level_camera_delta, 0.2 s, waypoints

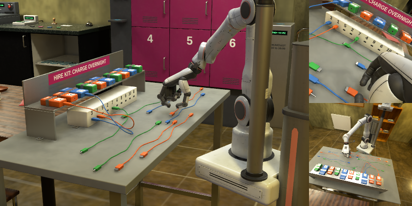R 83 554 1837, -6 98 -17, -93 0 36, 10, tips 24 44 155, 25 89 156, 9 61 105, -14 57 94, -30 55 84. Base. Camera 1401, 0 28 96, 100 0 0

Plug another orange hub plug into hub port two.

R494516493501499501501t500500500i500500500m500501499r500500500l500500500 B500500500
